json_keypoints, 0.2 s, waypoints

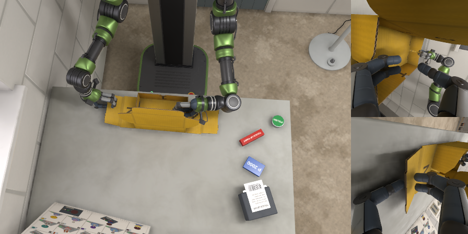R 486 -231 17, 14 69 -71, -12 72 68, 17, tips 0 -18 129, 12 17 130, -12 17 130. L 514 63 95, 14 -87 -47, 8 -46 88, 30, tips 0 24 130, 12 -23 131, -12 -23 131. Base. Camera 969 108 1435, -30 -3 -95, -8 100 -1
{"right": {"points": [469.6, -314.0, 102.1, 488.5, -244.2, 4.6, 484.0, -217.3, 30.0], "thumb": [0.0, -17.7, 128.9], "index": [11.5, 16.6, 130.2], "middle": [-11.5, 16.8, 130.2]}, "left": {"points": [496.9, 167.1, 151.2, 516.0, 50.9, 117.1, 512.0, 74.2, 72.6], "thumb": [0.0, 24.2, 129.6], "index": [11.5, -23.3, 130.8], "middle": [-11.5, -23.2, 131.2]}, "base": [0.0, 0.0, 0.000]}

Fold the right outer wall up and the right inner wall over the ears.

{"right": {"points": [469.5, -310.3, 96.4, 486.9, -233.1, 5.7, 484.5, -218.8, 19.6], "thumb": [0.0, -2.7, 119.9], "index": [11.5, 5.6, 125.2], "middle": [-11.5, 5.8, 125.2]}, "left": {"points": [495.9, 167.6, 138.7, 514.7, 48.4, 112.6, 510.4, 73.7, 59.8], "thumb": [0.0, 23.9, 129.9], "index": [11.5, -26.3, 131.8], "middle": [-11.5, -36.7, 133.5]}}
